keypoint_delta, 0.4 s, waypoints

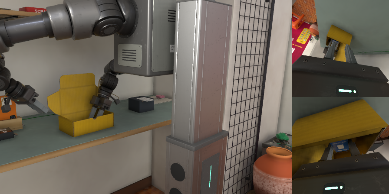R -250 381 1205, -33 88 -33, 70 0 -71, 45. L -425 284 1031, 51 70 51, -80 16 58, 30. Base. Camera 415, 0 21 98, 100 -2 0

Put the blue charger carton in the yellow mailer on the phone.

R500504500492500510508500492 L500500500 B500500500
